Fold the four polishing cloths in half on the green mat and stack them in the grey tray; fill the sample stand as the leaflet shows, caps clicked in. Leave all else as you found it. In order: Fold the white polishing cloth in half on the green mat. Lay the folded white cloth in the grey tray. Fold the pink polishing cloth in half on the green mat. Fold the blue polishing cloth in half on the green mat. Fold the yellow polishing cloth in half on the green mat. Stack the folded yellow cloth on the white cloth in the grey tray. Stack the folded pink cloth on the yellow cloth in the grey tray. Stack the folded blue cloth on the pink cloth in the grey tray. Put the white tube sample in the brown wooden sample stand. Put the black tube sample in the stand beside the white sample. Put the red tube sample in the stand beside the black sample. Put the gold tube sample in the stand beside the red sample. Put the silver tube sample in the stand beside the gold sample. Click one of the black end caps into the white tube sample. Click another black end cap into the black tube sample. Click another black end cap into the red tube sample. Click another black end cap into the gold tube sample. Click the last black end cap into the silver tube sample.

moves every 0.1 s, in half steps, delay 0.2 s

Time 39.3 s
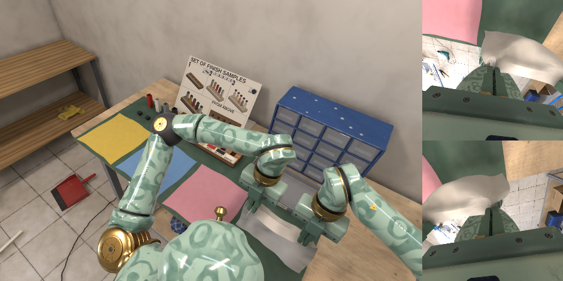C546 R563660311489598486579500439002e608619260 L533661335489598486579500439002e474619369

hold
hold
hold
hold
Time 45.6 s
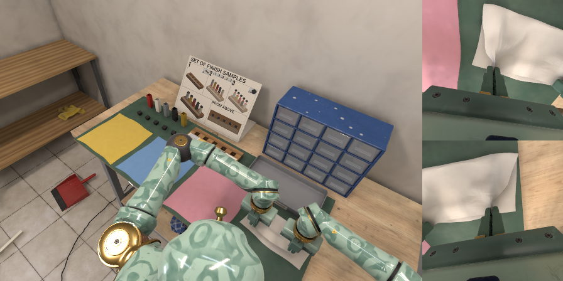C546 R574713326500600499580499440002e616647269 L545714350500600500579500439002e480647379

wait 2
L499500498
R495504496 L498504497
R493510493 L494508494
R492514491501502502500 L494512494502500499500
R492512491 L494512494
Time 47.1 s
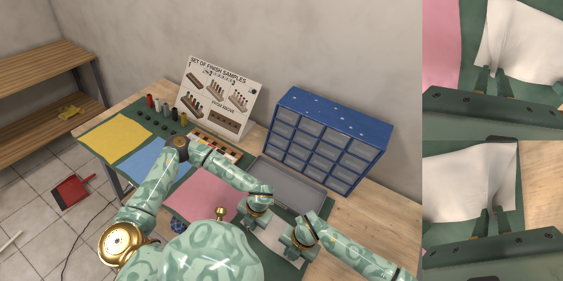C546 R573718322500600500579500439026e617649266 L542718349500600500579500439026e478649380

R507500493 L491498505
R507500493500500500509 L491500505500500500509
R507500493 L491500505
R506498494 L493498504
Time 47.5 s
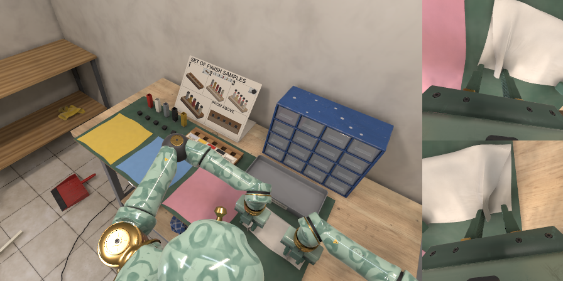C546 R575718321500600500579501439044e618649264 L540718350500600500579500439044e476649381

R504498495 L495498503
hold
R499500498
hold
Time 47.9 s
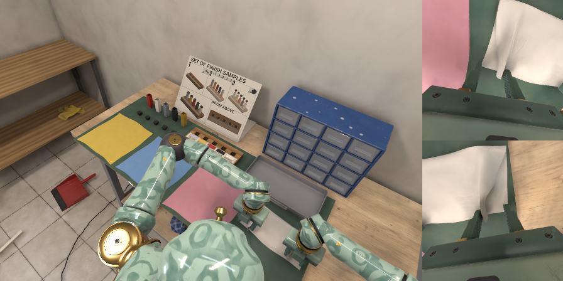C546 R576718320500600500579500439044e619649263 L539718351500600500579500439044e475649381

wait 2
R499490498 L499490498
R502480499 L497480499
R503464498 L497466502501500502500
R506454499 L497456507
R515450505 L501452513
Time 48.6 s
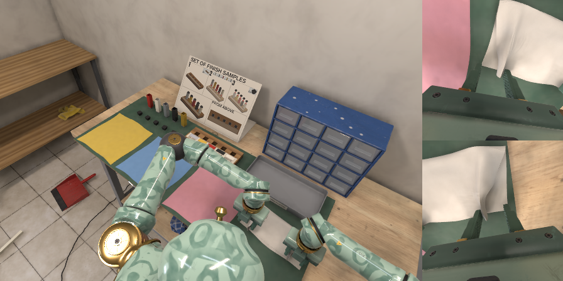C546 R576715320500600500579500439044e619647263 L539715351500600500579500439044e474646381

R522456512 L504456521
R521468515 L506468522
R516478511 L505480516
R509490504 L502488508
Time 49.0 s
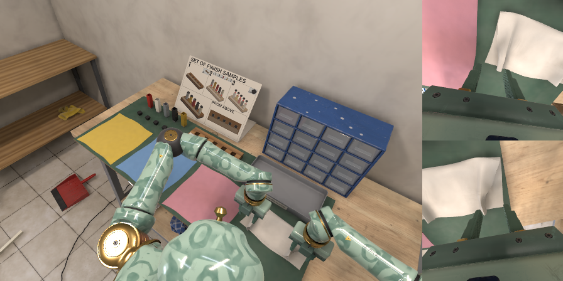C546 R580706322500600501579501439044e618642261 L539706355500600500579500439044e473641380

R503496501
hold
hold
R507498500499514498500 L500498507500486500500
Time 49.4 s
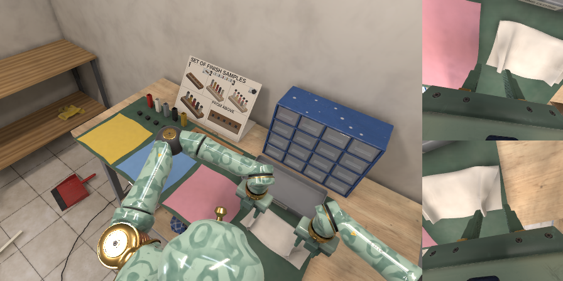C546 R581704323500600500579500439044e618641261 L540704356500600500579500439044e473640380

R516496500499530498500 L498494513500470500500
R520494502500538500500 L498494515499462498500
R520494502500538500500 L498494515499460498500
R517494501500538500500 L498494515500460500500
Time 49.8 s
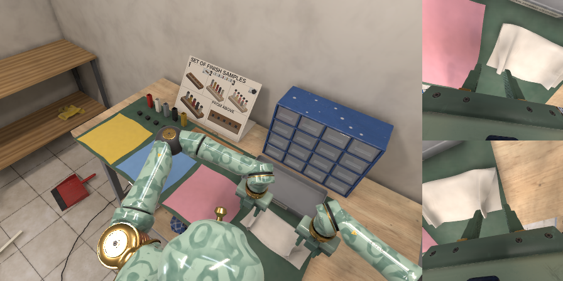C546 R584703323500600500570500429044e618642260 L540704358500600500587500450044e472641380

R517494501500538500500 L498492513500462500500
R517494501500538500500 L498492513500462500500
R517494501500538500500 L498494513500462500500
R515494502500538500500 L500496512500462500500e499510503
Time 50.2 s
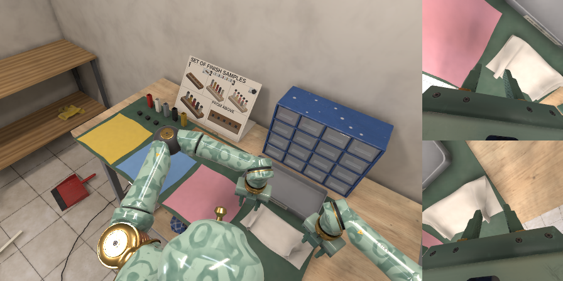C546 R587702324500600500548500412044e619642259 L539703361500600500597500476044e470641381

R514496503500538500497 L500496512500462500497
R511496503499538498497 L500494512500462500500
R511496503499538498500 L500494512500462500500
R511496503502538499500 L501496509500462500500
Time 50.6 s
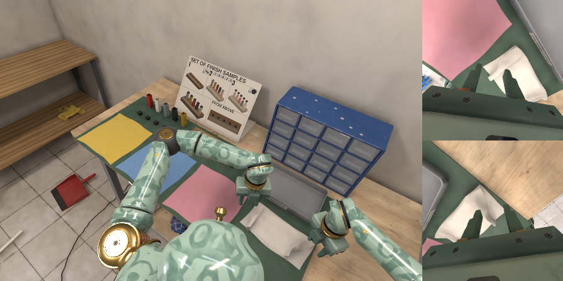C546 R591702324500600500522500403041e619643258 L539702364500600500600500504041e470643381

R511498503502538499500 L502498508500462500500
R509498504500538500500 L502498508500462500500
R506496506500538500500 L502496508500462500500
R504496507500538500500e502514503 L503498505502462499500
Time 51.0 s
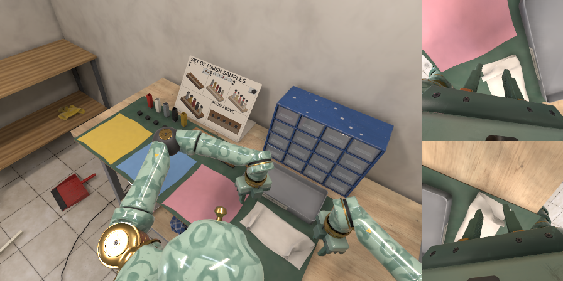C546 R593701325500600500495500400041e620643258 L540701366500600500595500531041e470643381

R503498505500538500500e500510504 L503498505502462499500
R505500504500538500500 L505500504500462500500
R503498505502538499500 L505498504500462500500
R500500504500538500500 L504500502500462500500
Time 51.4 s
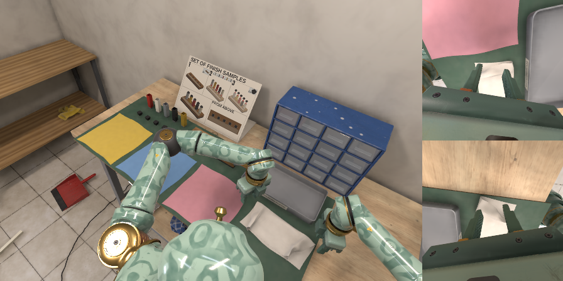C546 R594701327500600499467499405041e620645259 L541701368500600500583500556041e470644381

R500500504500538500500 L504498502500464500500
R500500504500538500500 L504498502500464500500
R503500505501538497500 L506498501500462500500
R501498506499538498500 L506500501500462500500
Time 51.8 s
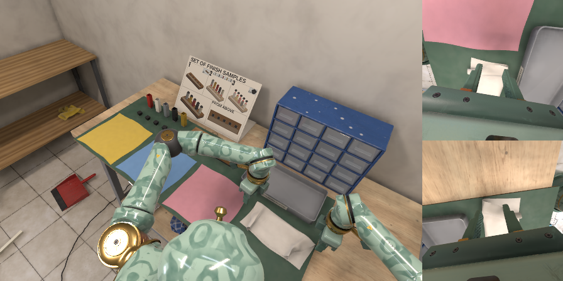C546 R595701328500600500443500418041e619646260 L542701368500600500565500576041e471645381

R500498504500538500500 L506500501500462500497
R499498506500538500500 L504500502500462500497
R500500504502538499500 L506498501502462499500
R499500506502536499500 L506498501502462499500
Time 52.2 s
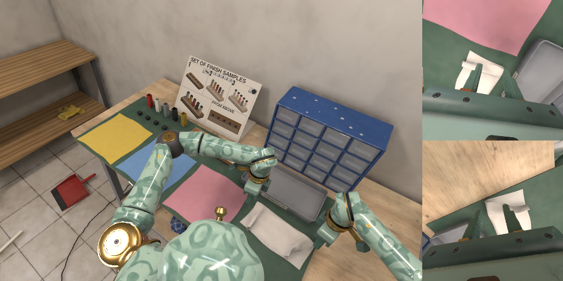C546 R595701329500600499422500437041e619647261 L543701369499600500541501591038e473646381

R499500506500536500497 L506498501499462498500
R499498506500538500500 L506500501499462498500
R499498506500538500500 L506500501500462500500
R499498506500538500500 L504498500500462500500
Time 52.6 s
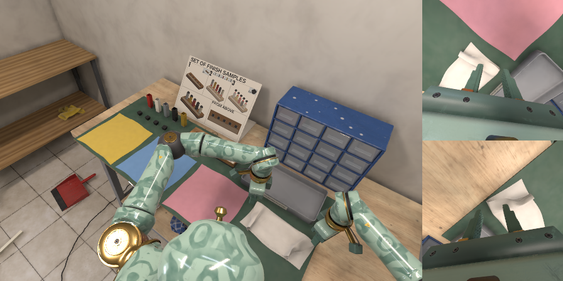C546 R595701330500600499408500460038e619648263 L544701369500600500514500599038e473647381

R500500504500538500500 L506498499500462500500
R499500506500538500500 L504500500500462500500
R499500506500538500500 L506500501500462500500
R499500506502538499500 L506500501500462500500e507514500
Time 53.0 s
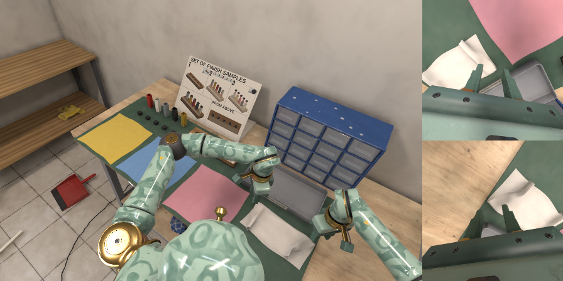C546 R595701332500600499401500487038e619649264 L546701370500600500487500599038e475648381

R497502507501538497500 L507502500500462500500
R498502508499538498500 L508502498500462500500
R498502508500538500500 L506502499500462500500
R498504508500538500500 L506504499500462500500
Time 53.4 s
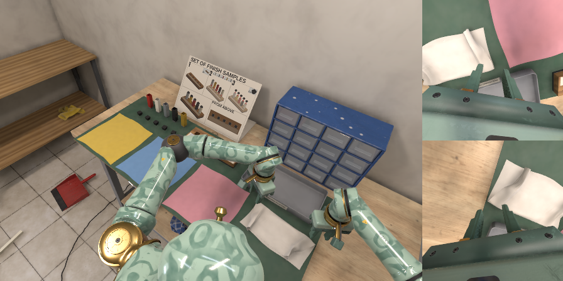C546 R595701333501600499401501515038e618651266 L547701370500600500460500592038e476651381

R497506507500538500500 L509504499500462500500
R496506509500538500500 L509504499500464500500
R496504509502538499500 L508506498500464500500
R496504509502538499500 L506506499500462500500
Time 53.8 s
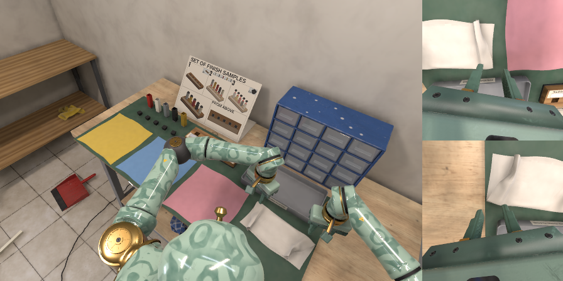C546 R595702335500600499409501541038e617653267 L549702370500600500436500577038e478653380

R497506507500538500500 L508506498502462499497
R497508507500538500500 L508506498500462500500
R495508508500538500500 L508506498500462500500
R494506509500538500500e496518509 L508506498500462500500
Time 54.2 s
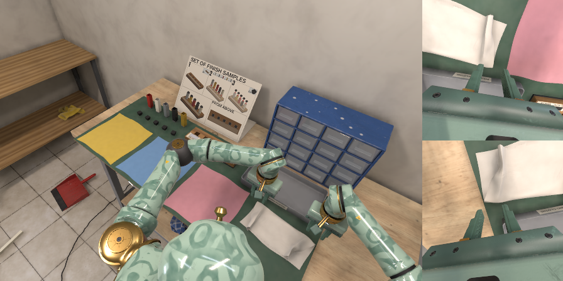C546 R594704337500600499424500565038e617655269 L550704370500600500418500557035e480655380

R495506508500536500497e494518513 L508506498500462500500
R496508505500536500500 L508508498500462500500
R496508505500538500500 L510508496500462500500
R494508506501538497500 L510508496500462500500
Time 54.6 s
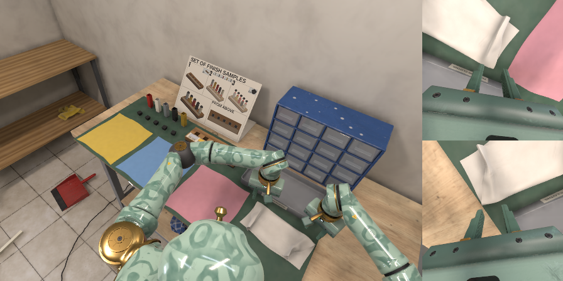C546 R593705339500600499444500583035e616658271 L552705369500600500405500532035e482657379

R494506506501538497500 L509506499500462500500
R493506504500538500500 L509506499500462500500
R495506503500538500500 L508506498500462500500
R495508503500538500500 L508508498502462499500
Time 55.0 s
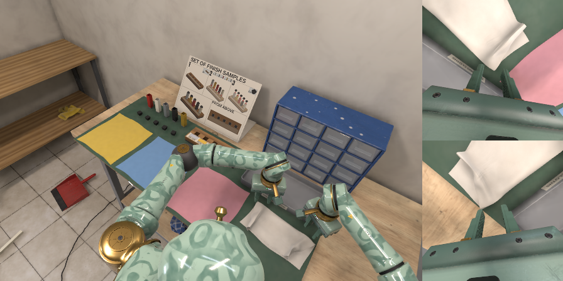C546 R592707340501600500469501595035e615661272 L554707369500600500400500505035e484659378

R495508503500538500500 L508508498500462500500
R492508502500538500500 L508508498500462500500
R495508503500538500500 L510508496500462500500
R495508503500538500500 L510510496500462500500e510522494
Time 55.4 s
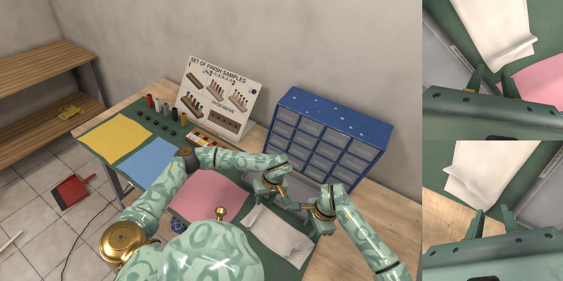C546 R591709341500600499496501600035e614663273 L556709369500600500403499477035e486662377

R495508503500538500500 L511510498500462500500
R495510503499538498500 L509510499500462500500
R495510503501538497500 L508510498500464500500
R495510503502538499500 L510510496500462500500
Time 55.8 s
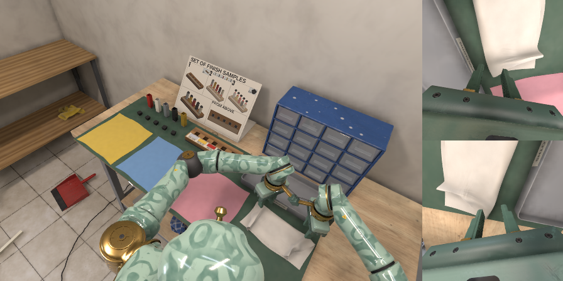C546 R590711342500600499524501597035e614666275 L558711369500600500413500452035e488666376

R494510501500538500497 L510510496502462499497
R494510501500538500500 L510512496500462500500
R494508501500534500500 L508512498500466500500
R496506500500522500500 L505506497500478500500
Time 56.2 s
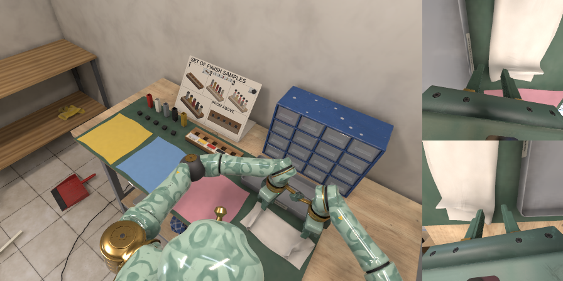C546 R590713343500600499550500587032e613669275 L560713368500600500429500430032e490669375

hold
hold
hold
hold
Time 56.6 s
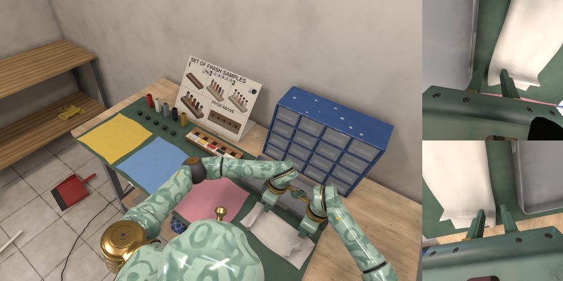C546 R589714343500600499561500579032e612671276 L561715368500600500439500421032e491670374

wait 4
R499498498
hold
hold
hold
R500508500 L500510500
R500520500 L500520500
R499526498 L500524500499498498500
R499524498502500499500 L499522498
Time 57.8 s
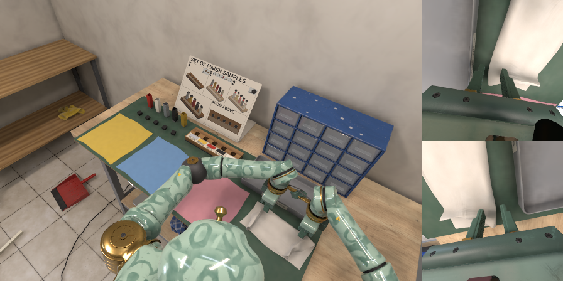C546 R589715343500600499561500579032e612672276 L561716368500600500439500421032e491671374

R499514498 L499514498
L499504498502500499500
R500500500
hold
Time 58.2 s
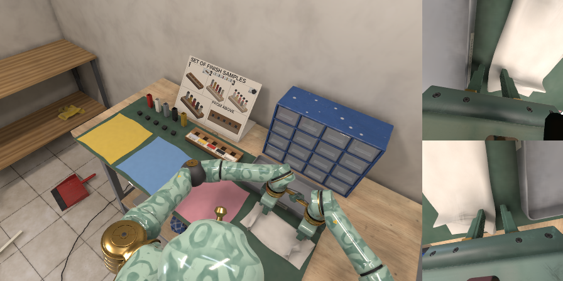C546 R589719343501600500561500579032e612674275 L561720368500600499439500420032e490673374

hold
R499500498 L500500500
R499502498 L500502500
R499504498 L499504498
R499506498 L499506498
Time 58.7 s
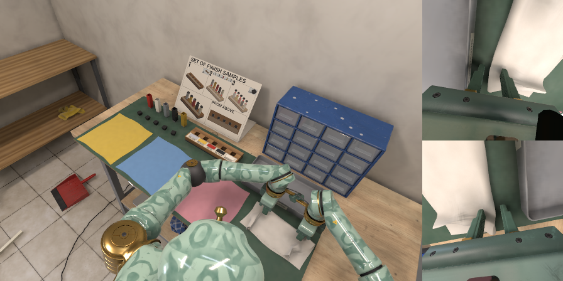C546 R589720343501600500561500579032e612674275 L561720368501600500440500420032e490673374

R499506498 L499506498
R499506498 L500506500
R499506498500500500496 L499506498500500500496
hold
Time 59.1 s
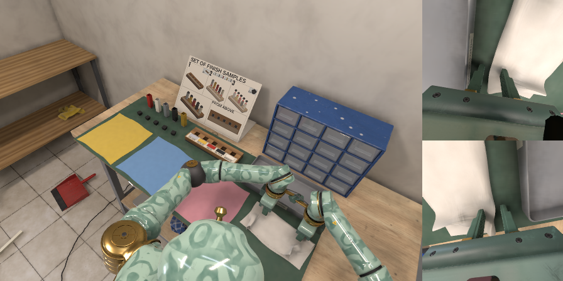C546 R589720343501600500561499579032e612675275 L561721368501600500439501420032e490674374

R499506498500500500496 L498506497500500500495
R498506497 L498506497
R498506497500500500495 L498506497500500500495
R497504495 L497506495
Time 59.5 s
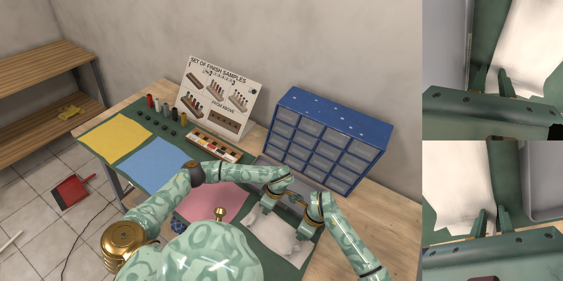C546 R589720342500600500561500579024e612675275 L561721367501600500439500420023e490674374

R497504495500500500495 L497506495500500500496
R496506493
R496506493500500500495 L495504496500500500495
L494504494
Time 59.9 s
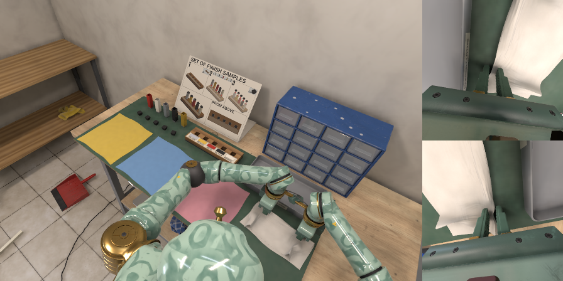C546 R588720342500600500561500580015e613675274 L561721367500600500439500421014e489674374

R496504493498500501497 L495506496500500500497
R495506491 L494506494
R494506494
R494504494499500498495 L494504494
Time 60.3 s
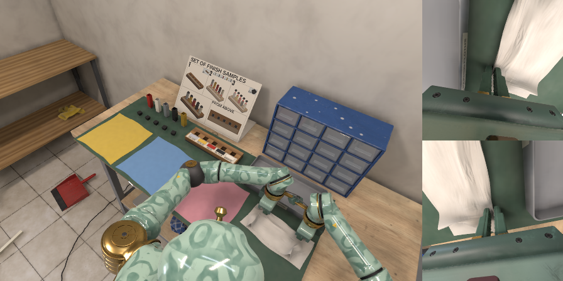C546 R588720341500600501561500579007e613675273 L560721366501600500439501421006e489675374

L494506494500500500495
R497506495
R497506495498500501500
L494504499499498503500
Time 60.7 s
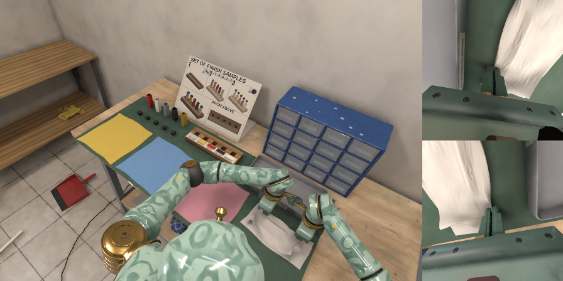C546 R587720340501600501561499579002e613675273 L560721365501600500439501421002e489675374

hold
hold
R497500495 L494500499
R496496493 L493496497
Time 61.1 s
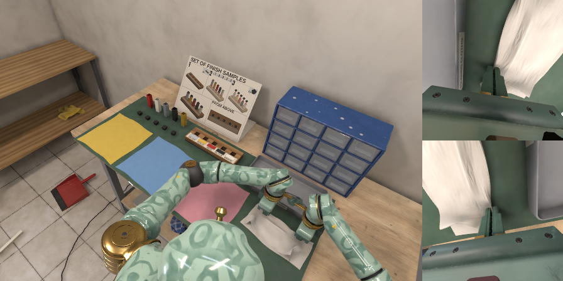C546 R587720340501600501561499579002e613675273 L560721365501600500439501420002e489675374

R496490493 L493490497e497484507
R497486495 L495486496e497478507
R497482495 L494484494
R496480493 L494482494
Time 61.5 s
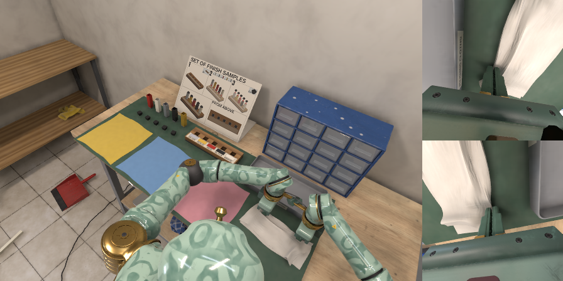C546 R586719339500600500561500579002e613674273 L559720364500600500440500420002e488672375

R496480493 L494480494
R497476495498500501500 L494476494
R497472495 L494472494
R495468496 L494470494500502500500
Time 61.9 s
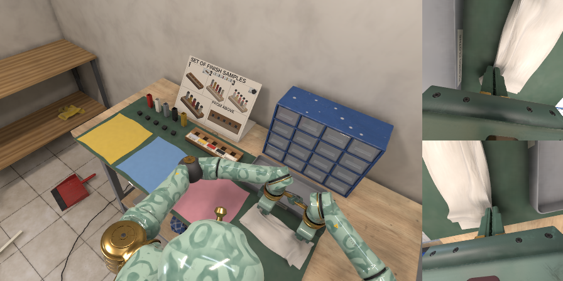C546 R586715338500600500561500579002e614672273 L558716363500600500440500420002e488670376

R497466495 L494466494
R498462497 L495462496
R500456500502500499500 L497456499
R499450503503500498500 L497452502503500501500
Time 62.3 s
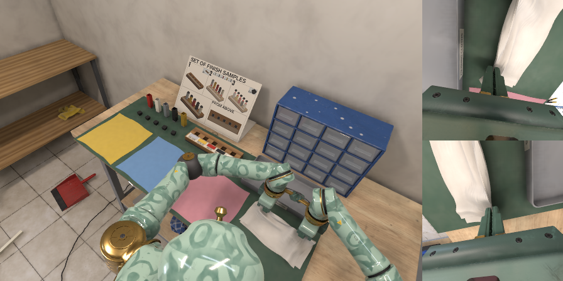C546 R585708338500600499561501579002e614667273 L557709362501600500439500421002e488666376

R499444503 L497448502503500498500
R499442506503500498500 L498444504503500498500
R500442507503500498500 L497442507503500498500
R501444509505500497500 L498442508503500498500
